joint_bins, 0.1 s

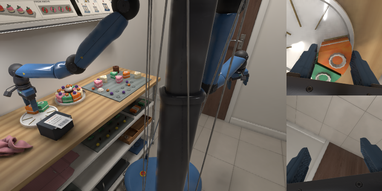R joints 54 -13 126 0 -92 -55, 281 -494 94, 21 -29 -93, 3 96 -29, 94. L joints 84 39 50 0 -89 -120, 141 788 52, 0 0 -100, 58 81 0, 62. Torso joints 711. Base. Camera -695 181 603, 86 -4 -51, -5 -100 0

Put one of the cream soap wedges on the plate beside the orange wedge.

128 128 128 128 128 128 255 127 125 142 128 118 128 169 128 128 128 128
